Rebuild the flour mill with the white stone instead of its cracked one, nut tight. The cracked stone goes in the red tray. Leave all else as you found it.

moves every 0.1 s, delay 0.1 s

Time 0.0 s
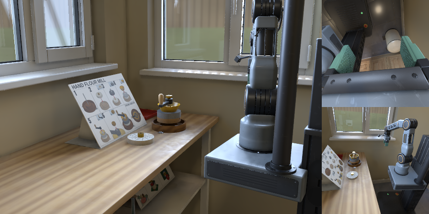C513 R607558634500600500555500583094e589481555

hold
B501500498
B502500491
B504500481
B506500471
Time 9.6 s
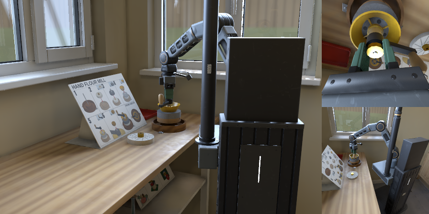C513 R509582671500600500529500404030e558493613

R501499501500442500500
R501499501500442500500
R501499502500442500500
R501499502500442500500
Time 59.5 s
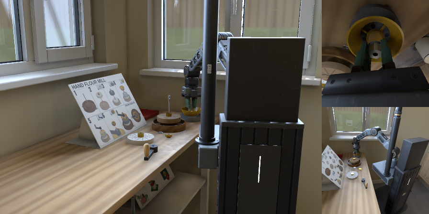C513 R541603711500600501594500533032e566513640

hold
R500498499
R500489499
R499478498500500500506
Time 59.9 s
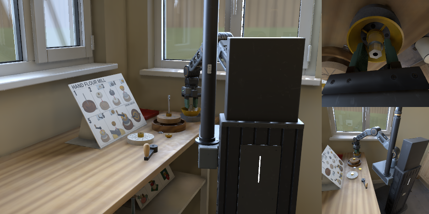C513 R541603711500600500594500533036e566512639

R496467495503499501500
R492461489507497503500
R487466482512496505500
R483474478515495506500
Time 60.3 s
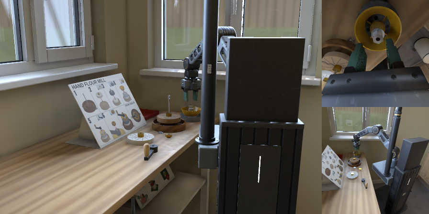C513 R539589707497600507594500535042e567501630

R481479476517494507500
R481480475517494508500
R481480475516494508500
R480480475515494508500
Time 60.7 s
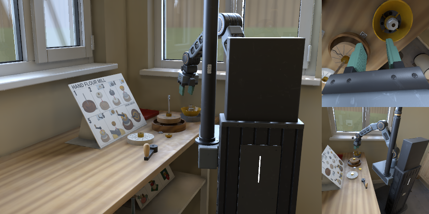C513 R531580697485594531590500543042e570490614

R480481475515493508500
R480482474515493509500
R478484471515492509500
R475488467514491509500
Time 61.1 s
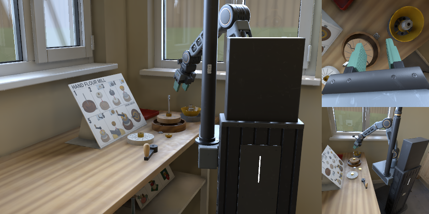C513 R522572687471582549586500551042e574484600

R473495464512490509500
R474504465510490509500
R481519474507493506500
R489531485504496503500
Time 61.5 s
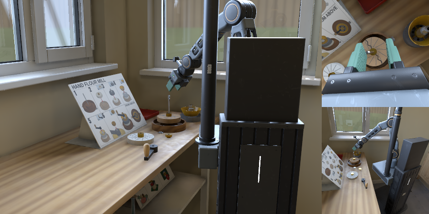C513 R512571673454569557578500563042e575482595

R495538494501498501500
R498537499
R500531500
R501524500
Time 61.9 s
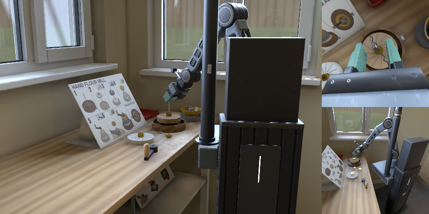C513 R510586670452567557576500565042e567486603

R501513500
hold
hold
R500501500
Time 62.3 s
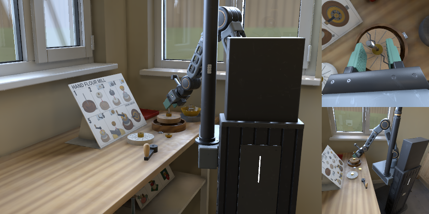C513 R510591670452567557576500565042e565488606

R498506503
R496512505
R495517506
R496518504
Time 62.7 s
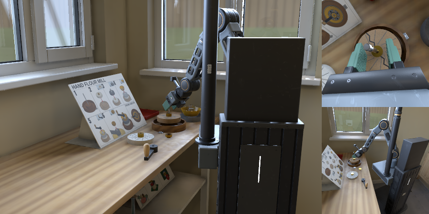C513 R509596672452567557576500565042e562490609

R498516502
R499513501
R500507500
R500502500
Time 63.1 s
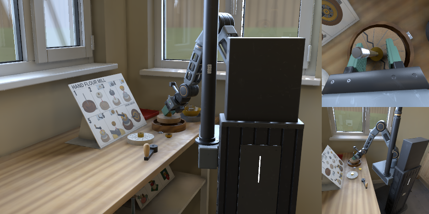C513 R508601673452567557576500565042e558493613

hold
R501500500500500500472
hold
hold
hold
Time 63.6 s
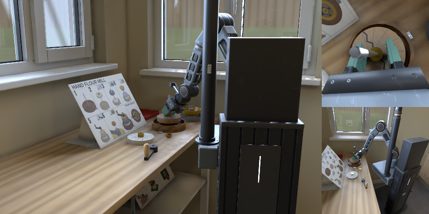C513 R508601673452567557576500565034e559493613

hold
R500500500
hold
hold
R500490500
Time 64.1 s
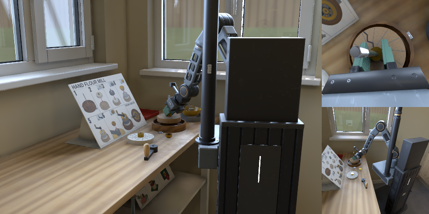C513 R508601673452567557576500565026e558493613

R500478500
R500467500
R501463499
R500462500
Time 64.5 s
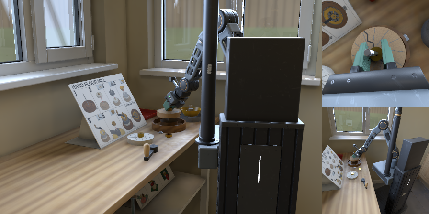C513 R508590672452567556576500565026e564488606

R500462500
R500464500
R501464500
R501464500
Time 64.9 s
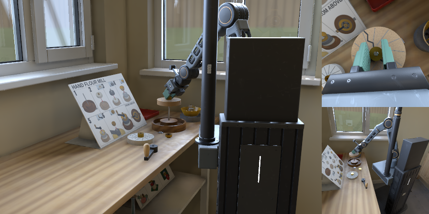C513 R508576672452567556576500565026e572483597

R499464501
R496467506
R491471513
R482482527
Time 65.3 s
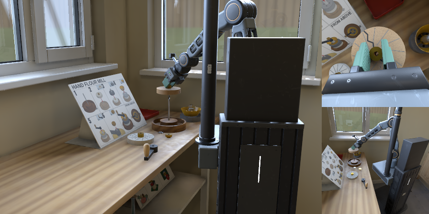C513 R506563675452567557576500565026e576482593

R474492538500501500500
R470501544500502500500
R470505544
R470512543501501501500
